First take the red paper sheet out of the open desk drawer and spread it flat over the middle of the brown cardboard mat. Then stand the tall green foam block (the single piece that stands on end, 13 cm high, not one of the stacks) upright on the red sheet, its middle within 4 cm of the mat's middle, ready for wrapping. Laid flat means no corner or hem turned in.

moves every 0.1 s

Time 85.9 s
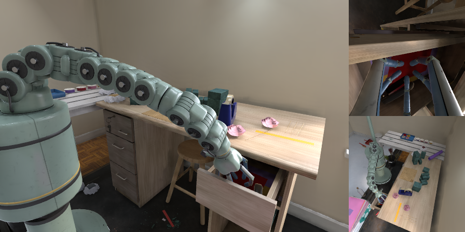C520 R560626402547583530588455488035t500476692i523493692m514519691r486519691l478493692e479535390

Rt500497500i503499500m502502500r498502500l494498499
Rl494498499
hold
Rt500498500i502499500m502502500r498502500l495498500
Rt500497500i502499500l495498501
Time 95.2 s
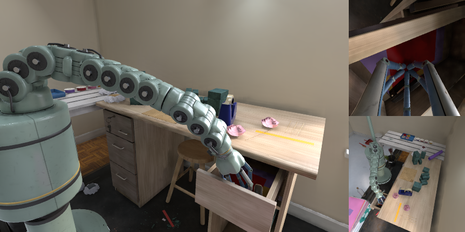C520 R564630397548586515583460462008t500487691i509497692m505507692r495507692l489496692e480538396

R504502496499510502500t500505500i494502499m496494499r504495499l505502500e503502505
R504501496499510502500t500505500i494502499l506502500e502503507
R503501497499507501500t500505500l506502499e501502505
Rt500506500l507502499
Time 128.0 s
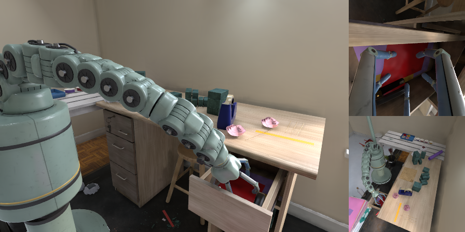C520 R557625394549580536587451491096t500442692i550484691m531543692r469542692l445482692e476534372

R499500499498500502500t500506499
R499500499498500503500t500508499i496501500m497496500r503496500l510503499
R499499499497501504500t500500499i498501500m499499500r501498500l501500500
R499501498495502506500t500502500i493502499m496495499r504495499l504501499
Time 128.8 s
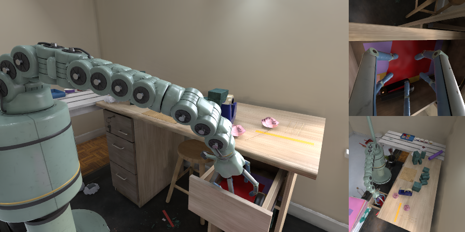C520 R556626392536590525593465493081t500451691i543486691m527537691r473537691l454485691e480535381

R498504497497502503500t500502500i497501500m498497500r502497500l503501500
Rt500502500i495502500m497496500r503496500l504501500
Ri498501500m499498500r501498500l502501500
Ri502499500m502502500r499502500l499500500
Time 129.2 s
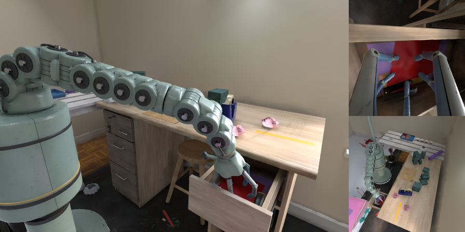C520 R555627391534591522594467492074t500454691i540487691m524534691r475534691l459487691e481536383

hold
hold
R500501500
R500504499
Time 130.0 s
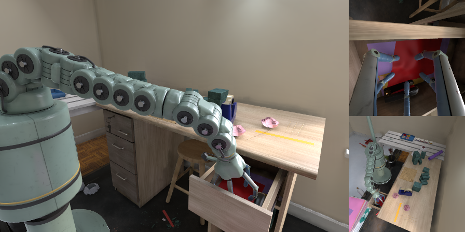C520 R555629391533592522594468492076t500456690i543486691m527536691r474536691l459487691e480540383

R500506500t500499501
R500505500
Rt500497501l497499501
R501504500t500497501
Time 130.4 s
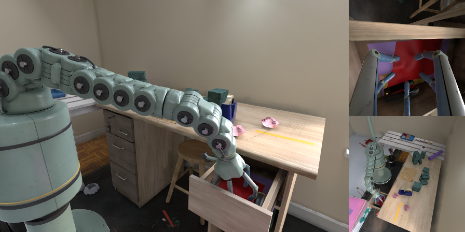C520 R555629391533592522594468492076t500457691i543486691m527536691r474536691l459487691e480540383

Rt500496502l496499502
hold
hold
Rt500495501l495498501
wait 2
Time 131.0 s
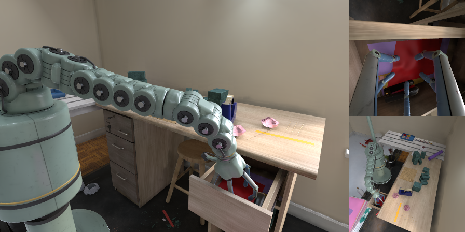C520 R555629391533592522594468492076t500456692i543486691m527536691r474536691l459487692e480541383

R500505500t500494501l494498501
R499505500500500500500t500498500i498501500m499499500r501499500l498499500
R498506499
Rt500501500m498498500r502498500l501500500
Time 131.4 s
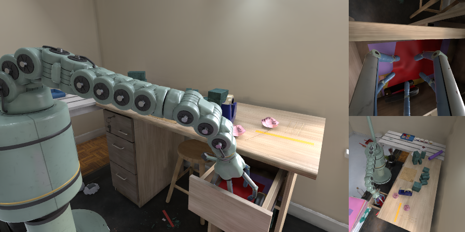C520 R555629391533592522594468492074t500458691i541487691m526536691r474535691l460487691e480540383

R498506499500500500500t500503499i495502499m496495499r504495499l505502499
R498506499t500512498i484505497m490486497r510486497l517505497
R498505499t500521495i471509492m482476492r518476492l529509492
R498504499t500522495i471509491m482475491r518475491l529510491
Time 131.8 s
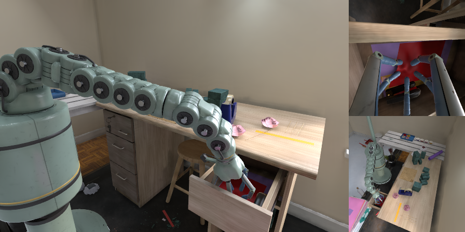C520 R554630390533592522594468492031t500475687i519494686m512516686r488516686l482494686e480540383

Rt500513498i485505497m491488497r509488497l515505497
Rt500482505i523493507m514519507r486520507l476492507
Rl471491509
Ri522493505m514519505
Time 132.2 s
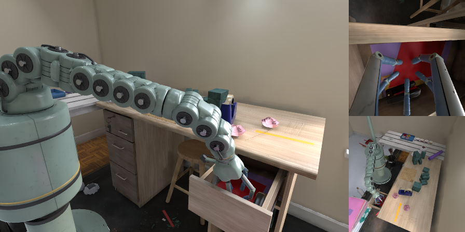C520 R554630390533592522594468492050t500469689i530490690m519526690r481526690l471491690e480539382

Rt500490502
Rt500491502m501502500l492497501
R500500500t500490502l491497501
Rt500489502l491497501
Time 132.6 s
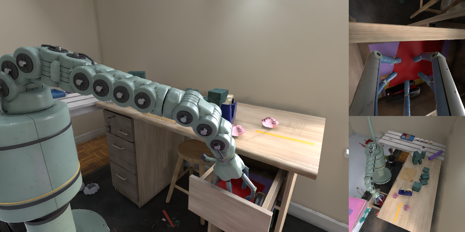C520 R554629390533592522594468492064t500462691i537488691m523532691r477531691l463488691e480538382

Rt500491502l492498501
Rl495498501
Rt500493502l496499502
Rt500490501i503499500m502502500r498503500l493498501
R499501500t500490501l493498501
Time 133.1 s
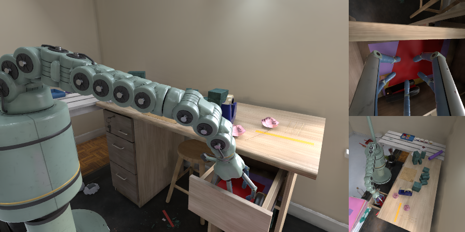C520 R554629390533592522594468492067t500460692i537488691m523532691r477532691l461487692e480538382

R499499500t500490501
R499498500l494498501
R499497500t500494500
Rt500504499i496501500m498497500r502497500l505502499
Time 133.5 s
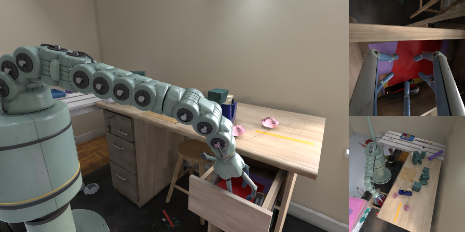C520 R554628390533592522594468492076t500451692i540487691m524534691r475534691l455485692e480536382

Rt500507499l507502499
Rt500507499
Rt500502500i503499500m502502500r498502500l501500500
Ri504499500
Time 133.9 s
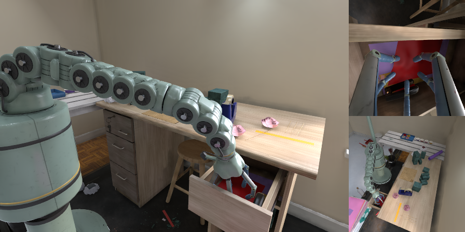C520 R554628390533592522594468492068t500458691i536488691m523531691r477532691l461487691e480536382

R501497501499499500500t500498500i506498500m503504500r497504500l497499500
R501494501498498500500t500498500
R501493500494496500500
R500495498489493500500
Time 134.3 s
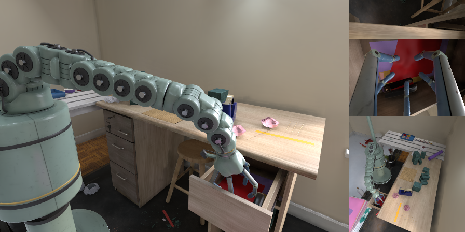C520 R554626390533593519595468496075t500456691i542486691m526535691r474535691l458486691e481533384

R500498498486490500500
R501499497486490500500
R502500497486490500500
R501501497485490500500
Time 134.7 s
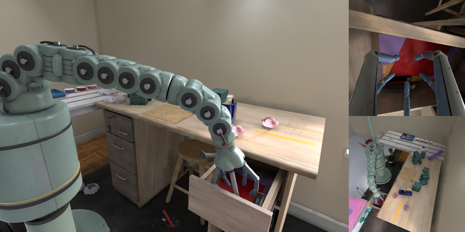C520 R555625388531595505593468516075t500456691i542486691m526535691r474535691l458486691e482530391

R501502498486491501500
R501504499487491501500
R501506499491494500500
R500507499495497500500
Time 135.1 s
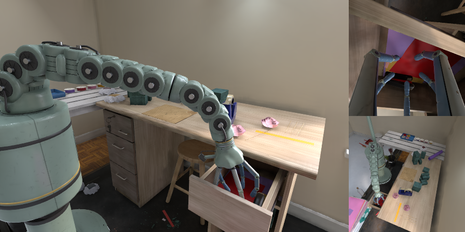C520 R555627387531595493591473533075t500456691i542486691m526535691r474535691l458486691e483531398

R500505499497499500500
hold
hold
hold
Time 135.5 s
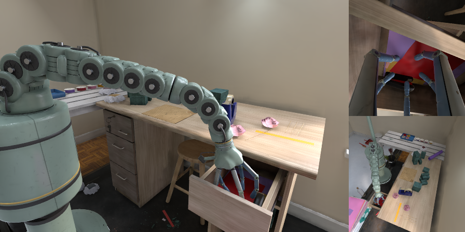C520 R555628386531595490590474534075t500456691i542486691m526535691r474535691l458486691e483532399

hold
R500501500
R500504500
R500506500499500500500
R500506500
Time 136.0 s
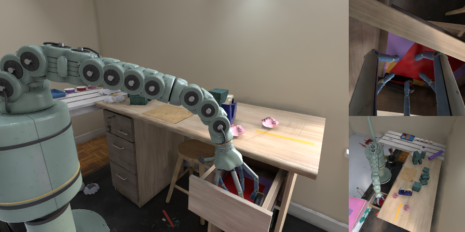C520 R555629386531595490590474535075t500456691i542486691m526535691r474535691l458486691e483533399

R500505500
hold
R500504499i501500501
R500503499
Ri501500502
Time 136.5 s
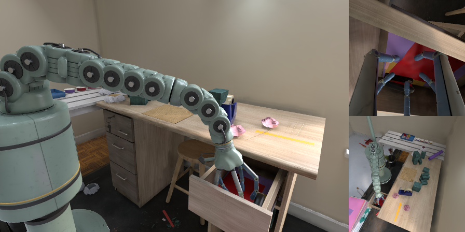C520 R555629386531595490590475535075t500456691i542486691m526535691r474535691l458486691e483534400

hold
Rt500500501
hold
hold
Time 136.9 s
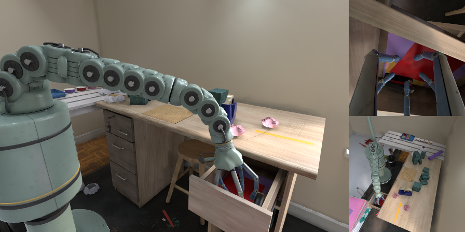C520 R555629386531595490590474535075t500456692i541487691m526535691r474535691l458486691e483534399

R500504500499500500500t500499500
R499504501t500501500i499500501m499499500r501499500l502501500
Rt500505499i494502499m496495499r504495499l506502499
R499505501t500510498i488504498m492489498r508489498l513504498
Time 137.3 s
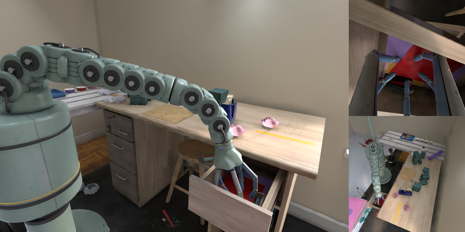C520 R555630387530595490590475535068t500459691i538488691m523532691r477532691l462488691e483534400

R499504501t500516496i480507495m488483495r512483495l520507495
R499503502500500500500t500517496i478507494m487482494r513482494l522507494
R499501502t500510499i489504498m493491498r507491498l511504498
R499501502500500501500t500500502i501500502m501501503r499501503l498499502
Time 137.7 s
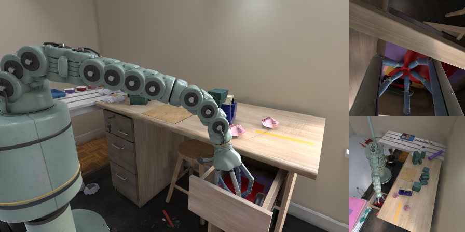C520 R554631387530595490590475535027t500477688i517494686m511515686r489515686l483494686e483534400

R499500502t500494503i508497504m505507504r495507504l491497504
R499501502t500491503i512496504m507510504r493510504l488496504
Rt500490502i513496503m508511503r493510503l488496503
Ri511496502r494508502
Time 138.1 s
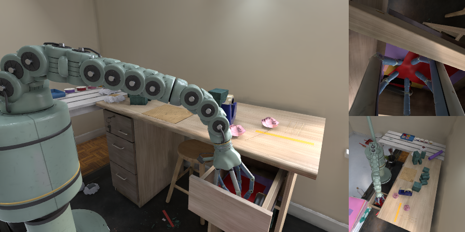C520 R554631388530595490591476535049t500470690i528491690m518525691r482525691l470490691e483534401

Ri507498501m502503500r498503500l497499500
Ri506498501
Rt500496501i505498502m499499500r501499500l501500500
Ri506498502
hold
Rt500496501
Rt500496502i507498502
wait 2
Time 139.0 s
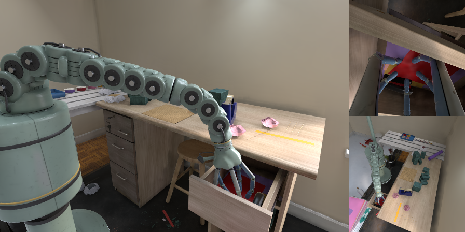C520 R554630388529595490591476535056t500466692i532490691m520528691r480528691l468489691e483534401

R499504501500498501500
R499505502500497501500t500502499i498501499m498497499r502497499l503501499
R499505502500496501500t500508498i491503498m494492498r506492498l509503498
R499505502500496500500t500513497i484505496m490487496r510487496l516505496
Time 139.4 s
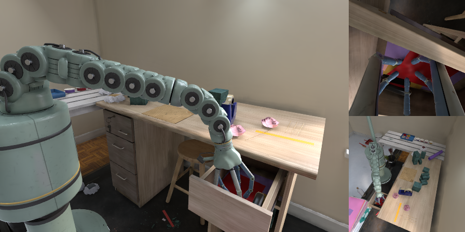C520 R554631389528595491589477539044t500471690i526491690m516522690r484522690l473491690e483535401

R500504501500497500500t500517495i479507493m487482493r513482493l521507493
R500502501500497500500t500514496i482506494m489485494r511485494l518506494
R500501501500496501500t500507499i492503499m496494499r504494499l507502499
Rt500500502i500500502m502502503r499502503l498499503
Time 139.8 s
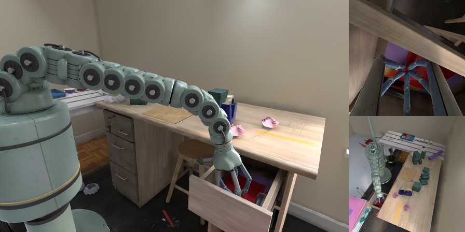C520 R553632389528596492587478543011t500484688i512496687m506508685r494508685l489497686e483536400

Rt500496503i504499504m505507505r495507505l493498505
Rt500498502r496506504
Rm502503502l497499502
Rt500498501i503499501m502503501r498503501l497499501
Rt500494501i507498501m504506501r496506501l493498501
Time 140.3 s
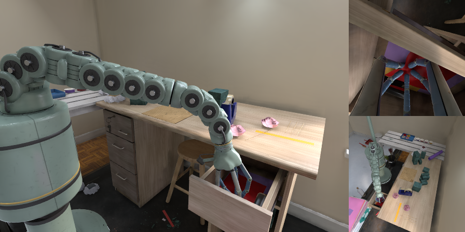C520 R554631389528596492587478543023t500482690i516495690m510514690r490514690l484495690e483537400

Rt500491502i510497502m506508502r494508502l490497502
Ri510497502
Rt500492502i509497502
Rt500492502i509497502
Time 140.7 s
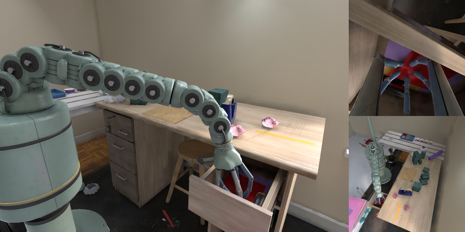C520 R554631389528596492587478543039t500476691i522493690m516522692r484522692l475492691e483536400

Ri509497502
R499503500500499500500t500493502
Ri508497502
Rt500493502i508497502
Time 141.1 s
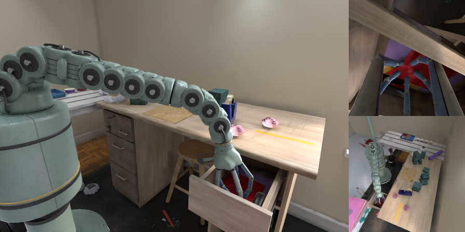C520 R554631389529596492587478544041t500474691i524492691m516522692r484522692l475492692e483536400

Rt500493501i508497502
hold
R499504500
hold
Rt500495502i508497503
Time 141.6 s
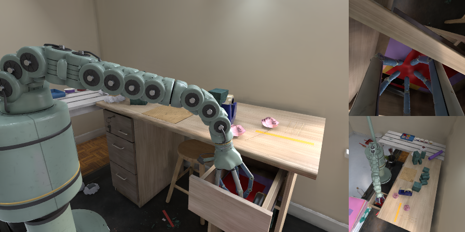C520 R554631389528596492587478544042t500472691i525492691m516522692r484522692l475492692e483536400

R499503500502499499500t500501500i498501500m496495498r504495498l506502498
R498500499506496497500t500504499i495502499m495493498r505493498l508502498
R497499499509494495500m496495498r504495498l506502498
R498497498510494494500t500502500i498501499m500499500r501499500l501500500
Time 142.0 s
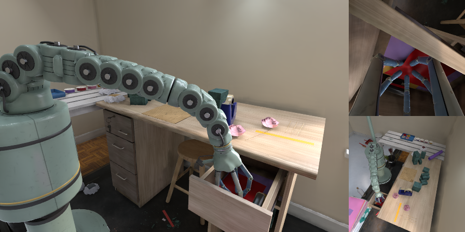C520 R554631390532595500584471547030t500475690i521493690m512516690r488516690l481494690e482531394

R498496497511493494500t500498501i504499501m504506502r496506502l493498502
R498498498511493494500
R500499498509494495500i504499501
R500500500505497497500
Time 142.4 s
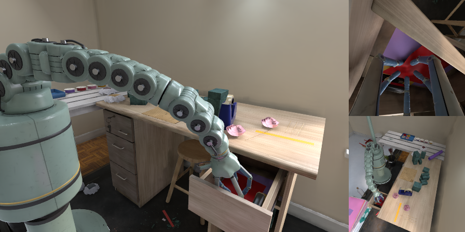C520 R554629390539591516577458549040t500473691i525492691m515521692r484521692l475492691e479529382

R501501501
hold
hold
hold
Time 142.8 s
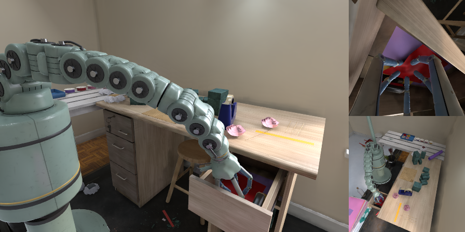C520 R554629390540590518576457549041t500473691i526492691m516521692r484522692l475492692e479530381

hold
R499500499t500501500i499500500m499498499r502498499l502501499
R498499499500500501500t500503499i496501499m496495498r504495498l506502498
R498499499499500502500t500501500i499500500m499498500r501498500l502501500
R498499499t500504501i497501501m498498501r502497501l503501501
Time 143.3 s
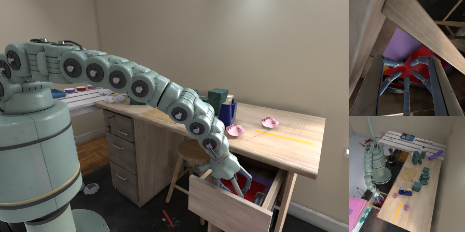C520 R553629390539591517576458549034t500475691i523492691m513518690r487518690l479493690e479530381

R499499499499500501500t500503501i497501501m499498501l502501501
R499499499499500502500t500504500i496501500m497496500r503496500l504501500
R499499500499500503500t500505500i495502500m497496500r503496500l504501500
R499499499498500503500t500503499i496501499m498497499r502497499l503501499
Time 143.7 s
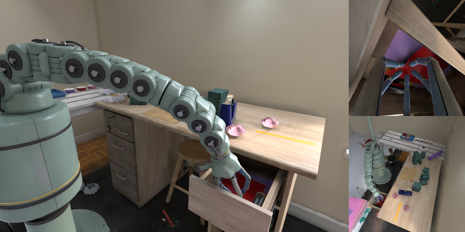C520 R553629389536592516577461550026t500480691i520494691m511515691r489515692l482494691e479529382

R499499499t500504498i495502498m497496498r503496498l505502498
R499499499498500502500t500504500i497501500m498497500r503496500l504501500
R498498498498500503500t500503501i497501501
R499499500498500503500t500502501m499499501l502501501
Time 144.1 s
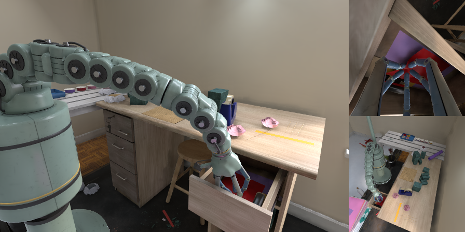C520 R552628389533593514579465551016t500484691i515495691m508512691r492511691l486495691e480529383

Rt500504500i496501500m498497500r503496500l504501500
Rt500505500i495502500m498497500
Rt500505500i495502500m498497500r503496500l504501500
R500499500t500505500i495502500m498497500r503496500l504501500
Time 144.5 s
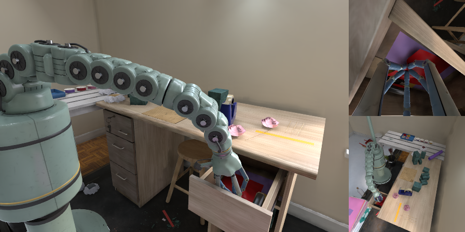C520 R552628389532594513579466551008t500489692i512496692m506509691r495507691l489496691e481530384

Rt500506500i494502499m497496500r503496500l504501500
Rt500506500i493502499r503495500l505502500
Rt500508499i492502499m497496500r504495499l506502499
Rt500503498i492503499m496495499r505494499l507502499
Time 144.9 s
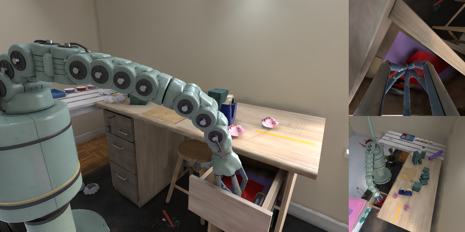C520 R552628389532594513579466551004t500491694i510497693m505507692r496505693l491497693e480530384

Rt500503498i495502498m496494499r505493498l508503498
Rm495493498
Rm495493499l509503499
Rm495493498l509503498
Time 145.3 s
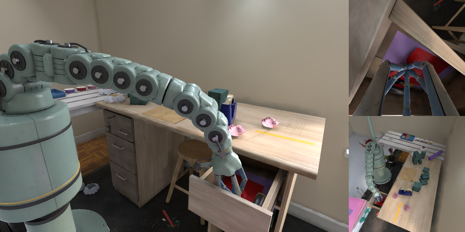C520 R552628388532594513579466551002t500490693i510497694m504506694r497504694l491497694e480530384

Rl510503498
Rt500508497i490503496m493491495r507491495l511503495
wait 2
Ri490503496
R500498500t500508497i488504495m492489494r508490495l512504494
